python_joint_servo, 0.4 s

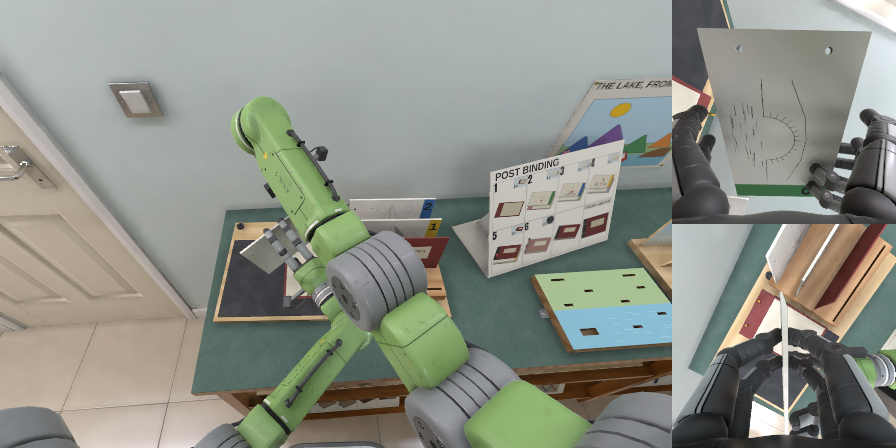R joints -32 36 56 14 115 132 -53, 602 50 245, 16 -23 -96, -84 -55 0, 0, tips 18 -6 146, 18 7 146, -18 7 147, -18 -7 146. L joints -41 -5 18 74 61 89 85, 564 101 170, 83 56 4, -20 24 95, 126, tips 18 88 138, 18 -88 137, -18 -88 137, -18 88 137. Torso joints 749. Base. Camera 110 -1 791, 63 -2 -78, -2 -100 0
right.servo_j([-0.566, 0.628, 0.972, 0.244, 2.010, 2.298, -0.929])
right.gripper.move(0.000)
right.move_thumb(0.018, -0.006, 0.146)
right.move_index(0.018, 0.007, 0.146)
right.move_middle(-0.018, 0.007, 0.147)
right.move_ring(-0.018, -0.007, 0.146)
left.servo_j([-0.713, -0.087, 0.313, 1.295, 1.057, 1.556, 1.489])
left.gripper.move(0.126)
left.move_thumb(0.018, 0.088, 0.138)
left.move_index(0.018, -0.088, 0.137)
left.move_middle(-0.018, -0.088, 0.137)
left.move_ring(-0.018, 0.088, 0.137)
torso.move(0.749)
base.move(0.000, 0.000, 0.000)

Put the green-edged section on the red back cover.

right.servo_j([-0.566, 0.626, 0.976, 0.243, 2.009, 2.301, -0.930])
right.move_thumb(0.018, 0.023, 0.124)
right.move_index(0.018, -0.036, 0.111)
right.move_middle(-0.018, -0.036, 0.111)
right.move_ring(-0.018, 0.037, 0.111)
left.servo_j([-0.682, -0.071, 0.306, 1.282, 1.061, 1.518, 1.519])
left.move_thumb(0.018, 0.086, 0.140)
left.move_index(0.018, -0.085, 0.140)
left.move_middle(-0.018, -0.085, 0.140)
left.move_ring(-0.018, 0.085, 0.140)
